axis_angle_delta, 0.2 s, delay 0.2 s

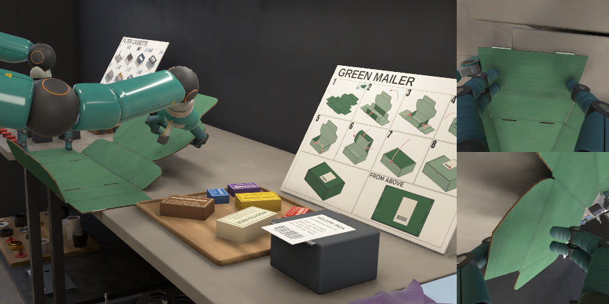R 711 -65 93, 35 71 -61, -68 64 35, 45, tips 0 -32 129, 12 30 131, -12 30 131. L 516 299 20, -3 -9 -100, 100 0 -3, 100, tips 0 59 146, 12 -57 147, -12 -58 147. Base. Camera 46 -1297 385, 53 81 -23, 84 -54 1

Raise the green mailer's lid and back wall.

right position: 0.0 0.0 -0.1; gripper: 4.5; thumb: 0.0 0.1 0.0; index: 0.0 0.0 0.0; middle: 0.0 0.0 0.0
left position: 0.0 0.0 -1.5; rotation: 1.00 0.01 0.03 0.2; gripper: 10.0; index: 0.0 0.0 0.0; middle: 0.0 0.0 0.0
base: 0.0 0.0 0.0
